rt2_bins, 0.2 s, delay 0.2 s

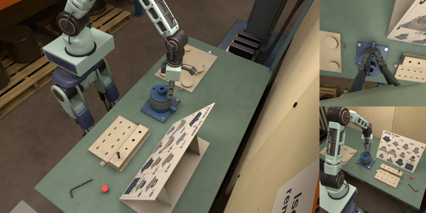R 513 45 126, 0 0 -100, 41 -91 0, 18. Base. Camera 809 -616 924, -29 55 -78, 86 51 4

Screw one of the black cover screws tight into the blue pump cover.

0 128 128 128 128 128 209 222 128 128 128
